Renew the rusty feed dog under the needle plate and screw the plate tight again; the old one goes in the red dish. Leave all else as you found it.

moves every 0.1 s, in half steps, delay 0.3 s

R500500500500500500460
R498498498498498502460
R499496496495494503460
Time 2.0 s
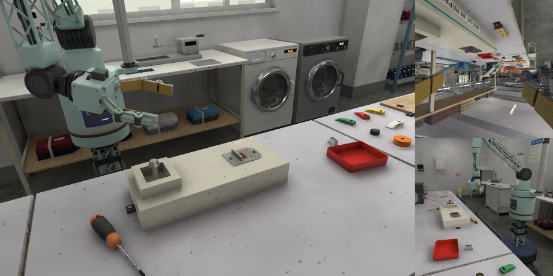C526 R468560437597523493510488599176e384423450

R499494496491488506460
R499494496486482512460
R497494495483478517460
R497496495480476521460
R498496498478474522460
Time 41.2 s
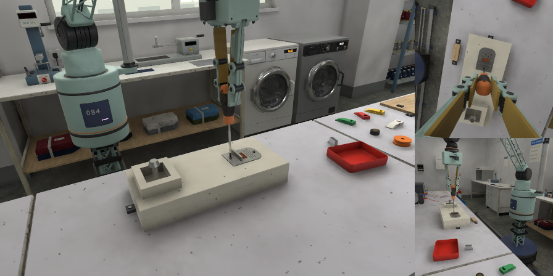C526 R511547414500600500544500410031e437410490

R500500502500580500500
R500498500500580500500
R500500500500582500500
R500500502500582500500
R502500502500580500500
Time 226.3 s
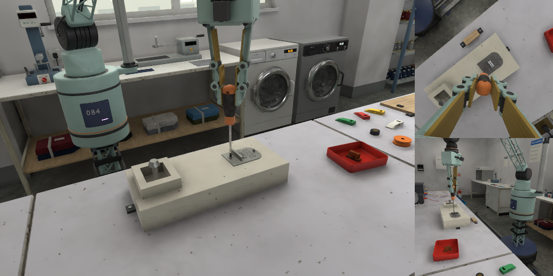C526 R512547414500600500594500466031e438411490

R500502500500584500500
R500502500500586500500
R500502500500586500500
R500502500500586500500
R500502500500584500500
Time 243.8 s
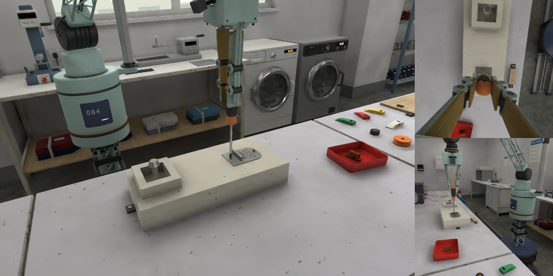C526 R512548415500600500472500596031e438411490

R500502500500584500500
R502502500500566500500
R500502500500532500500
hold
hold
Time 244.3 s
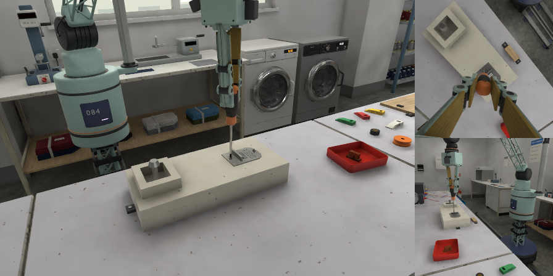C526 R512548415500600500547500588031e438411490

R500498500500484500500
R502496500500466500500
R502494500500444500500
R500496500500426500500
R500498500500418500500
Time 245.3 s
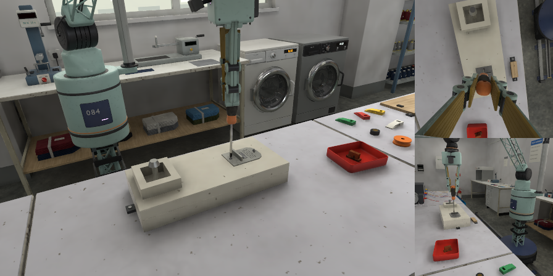C526 R512547415500600500480500598031e438410490

R500500500500420500500
R500500500500420500500
R500500500500420500500
R498500500500418500500
R498500500500418500500
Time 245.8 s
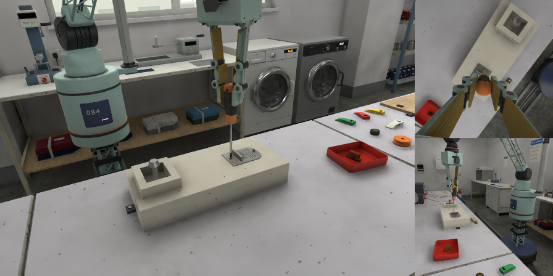C526 R512547415500600500418500557031e438410491

R500498500500420500500
R500498500500420500500
R500500500500418500500
R500500500500418500500
R500500498500420500500
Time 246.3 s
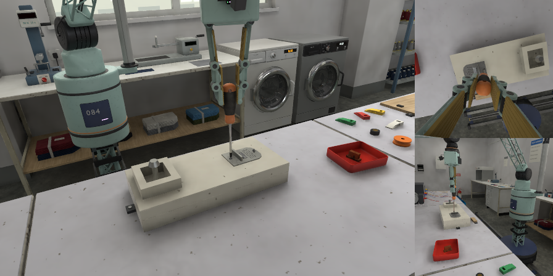C526 R512547415500600500401500485031e438410491

R500500498500420500500
R500500500500418500500
R500500500500418500500
R500498500500420500500
R500500498500420500500
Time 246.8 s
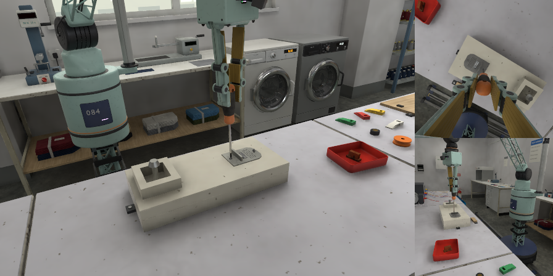C526 R512547415500600500439500421031e438410490

R500498500500420500500
R500500500500418500500
R500500500500418500500
R500502498500420500500
R500504500500420500500
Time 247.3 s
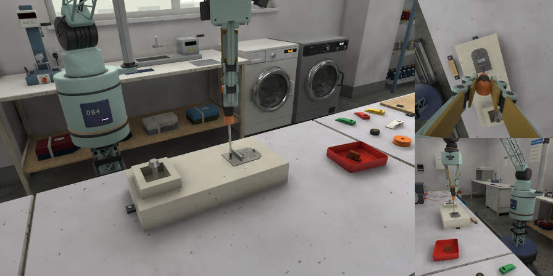C526 R512547415500600500510500400031e438411490

R500504500500418500500
R500504500500418500500
R502504500500420500500
R500504500500438500500
R500502500500470500500
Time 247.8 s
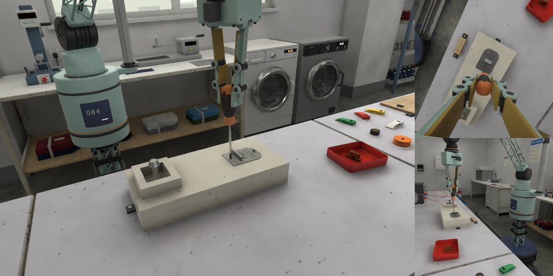C526 R512548414500600500576500435031e438411490

R500502500500492500500
hold
hold
R500502500500536500500
R500502500500570500500
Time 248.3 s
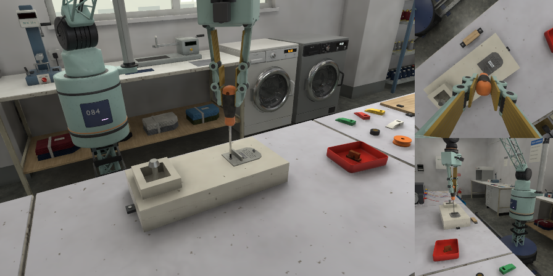C526 R512548414500600500594500466031e438411490

R500502500500584500500
R500502500500584500500
R500502500500586500500
R498502500500586500500
R498502500500584500500
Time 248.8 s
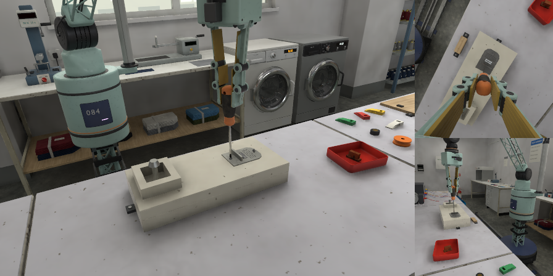C526 R512548415500600500568500426031e438411490

R500502500500584500500
R500502500500584500500
R500502500500584500500
R500502500500584500500
R500502500500584500500
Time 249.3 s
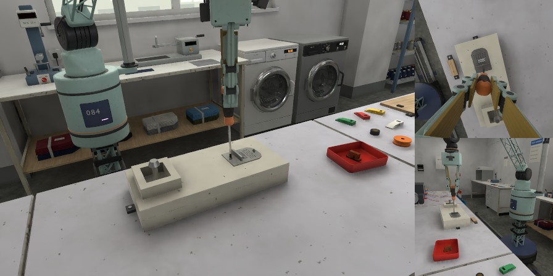C526 R512548415500600500495500400031e438411490

R500502500500584500500
R500502500500582500500
R500502500500584500500
R500502500500584500500
R500502500500582500500
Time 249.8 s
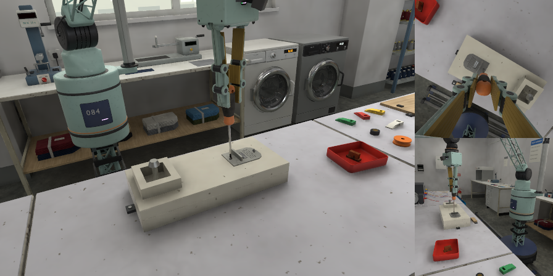C526 R511548415500600500426500432031e438411490

R500502500500582500500
R500502500500584500500
R500502500500584500500
R502502500500584500500
R502502500500584500500
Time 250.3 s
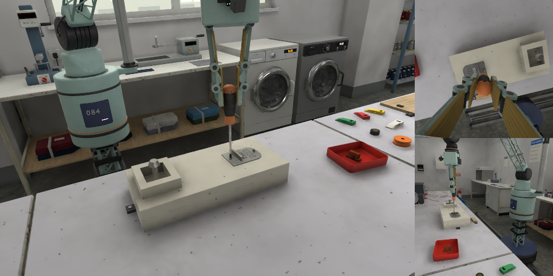C526 R511548415500600500400500503031e438411490

R500502500500584500500
R500502500500582500500
R500502500500582500500
R502502500500584500500
R500502500500584500500
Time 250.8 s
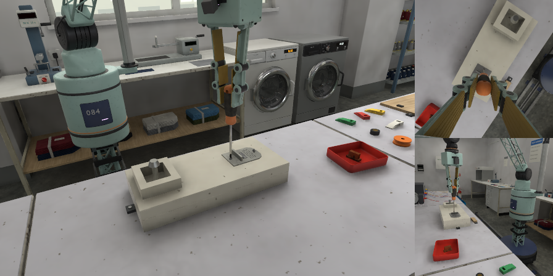C526 R512548415500600500432500573031e438411490

R500502500500584500500
R500502500500584500500
R502502498500584500500
R500502500500582500500
R500502500500564500500
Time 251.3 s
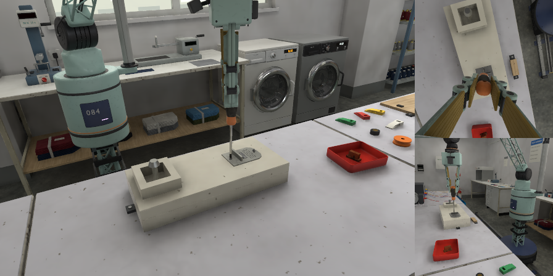C526 R512548415500600500503500600031e438411490

R500502500500532500500
hold
hold
R500498500500484500500
R500496500500466500500
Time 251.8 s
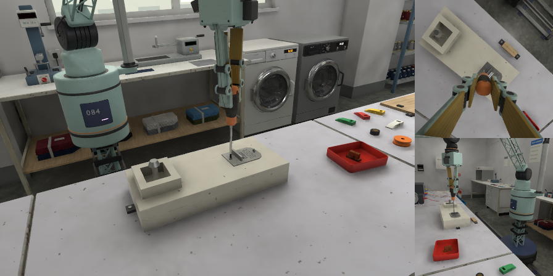C526 R512548415500600500553500585031e438411490

R500494500500444500500
R500496500500426500500
R500498500500418500500
R500500500500420500500
R500500500500420500500
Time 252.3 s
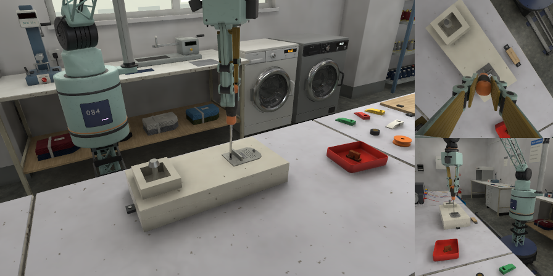C526 R512547415500600500525500597031e438411490

R500500500500418500500
R500500500500418500500
R500498500500420500500
R500500500500420500500
R498500500500420500500
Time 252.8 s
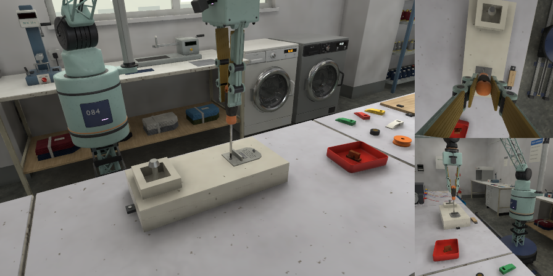C526 R512548415500600500451500587031e438411490

R498500500500418500500
R500498500500418500500
R500498500500420500500
R500500500500420500500
R498500500500418500500
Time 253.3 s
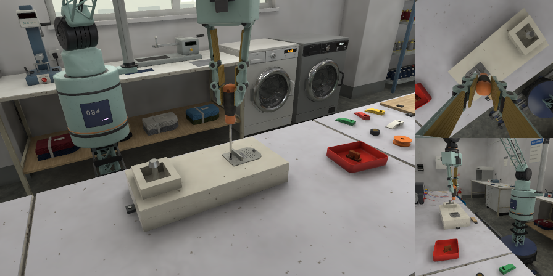C526 R512548415500600500405500530031e438410490

R500500500500418500500
R500500500500420500500
R500500500500420500500
R500500500500418500500
R500498498500418500500
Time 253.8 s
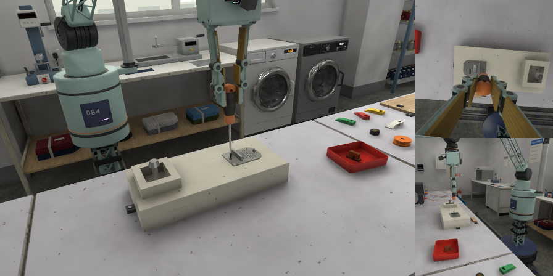C526 R512547415500600500410500456031e438410490

R500500498500420500500
R500500500500420500500
R500500500500420500500
R500498500500418500500
R500500498500418500500
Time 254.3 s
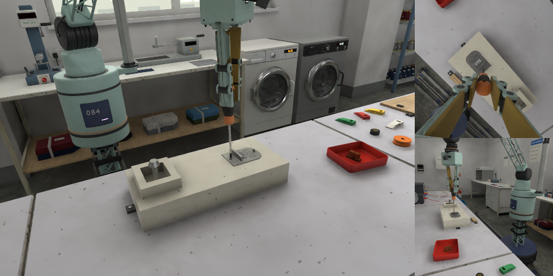C526 R512548415500600500465500406031e438410490

R500500500500420500500
R500502500500420500500
R500502500500418500500
R500502500500418500500
R500504500500420500500
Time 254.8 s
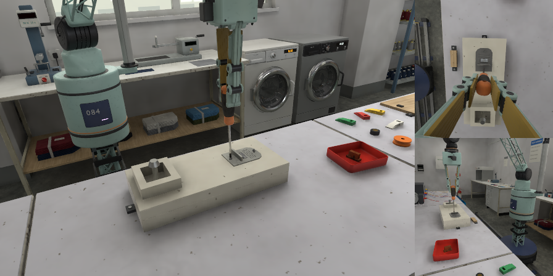C526 R512548414500600500539500408031e438411490

R502504500500420500500
R502504500500436502500
R500502500500468500500
hold
hold
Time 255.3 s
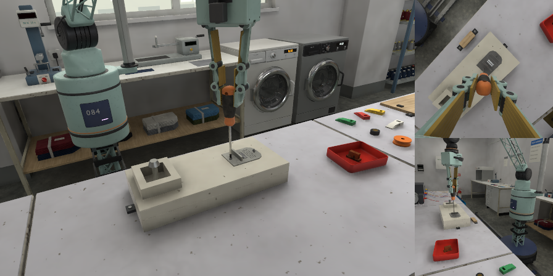C526 R512548414500600500591500459031e438411490

hold
R502502500500536502500
R500502500500570502500
R500502500500582500500
R498502500500582500500
